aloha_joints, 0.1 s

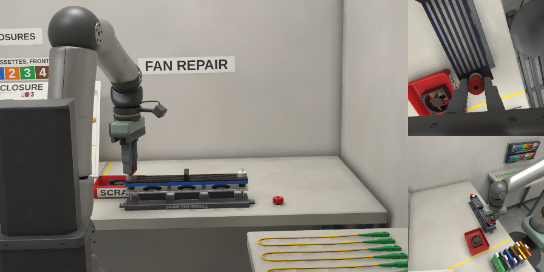R joints 22 8 12 107 -2 64 -83, 465 -85 99, 0 0 -100, -96 28 0, 24. Torso joints 343. Camera -1164 -250 501, 98 -1 -20, -2 -100 -2
[0.384, 0.148, 0.207, 1.876, -0.035, 1.120, -1.448, 0.22, 0.343]

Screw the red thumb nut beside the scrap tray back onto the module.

[0.341, 0.149, 0.160, 1.879, -0.028, 1.116, -0.973, 0.12, 0.343]
